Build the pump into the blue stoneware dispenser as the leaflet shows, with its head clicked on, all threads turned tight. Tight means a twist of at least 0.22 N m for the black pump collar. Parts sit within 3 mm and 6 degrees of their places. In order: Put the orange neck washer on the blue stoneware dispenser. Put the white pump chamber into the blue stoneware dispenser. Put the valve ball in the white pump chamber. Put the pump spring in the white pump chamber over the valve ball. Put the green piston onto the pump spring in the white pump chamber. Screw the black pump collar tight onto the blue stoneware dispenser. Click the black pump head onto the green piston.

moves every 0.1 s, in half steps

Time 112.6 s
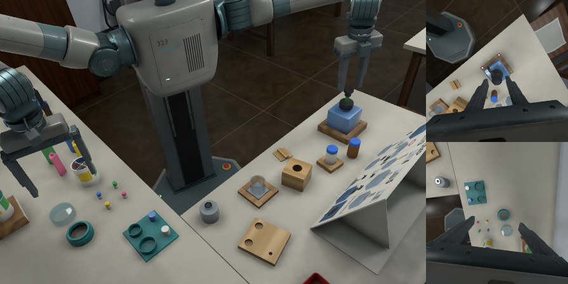C542 R395645384500600500411500455128e331556436 L596661482500600500598500522050e614609564

L479394522500500500520
L475410527
L475434527
L482462520
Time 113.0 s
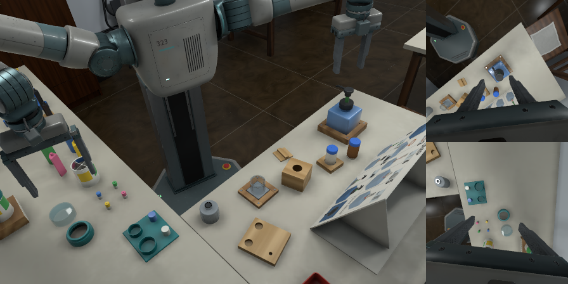C542 R395646384500600500411500455128e331556436 L594647485500600499598500522070e614605564

hold
hold
hold
hold
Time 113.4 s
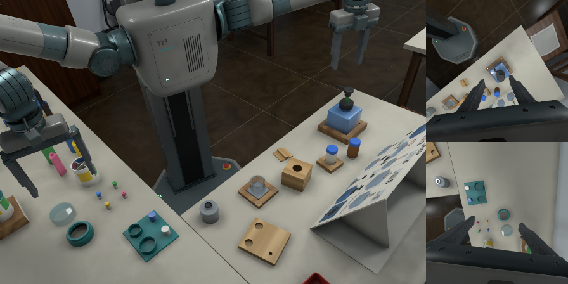C542 R395646384500600500411500455128e331556436 L592644487500600500598500522070e614605564

hold
hold
hold
hold
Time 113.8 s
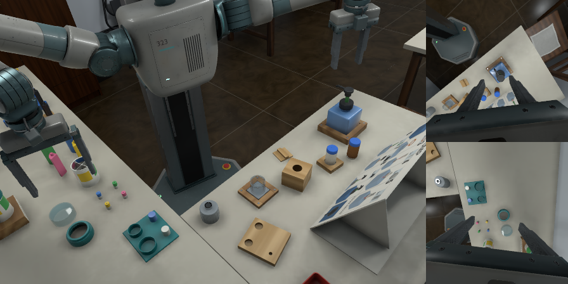C542 R395646384500600500411500455128e331556436 L592644487500600500598500522070e614605564

hold
hold
hold
hold
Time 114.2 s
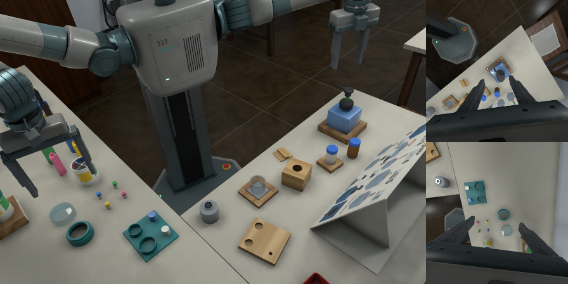C542 R395646384500600500411500455128e331556436 L592644487500600500598500522070e614605564

done
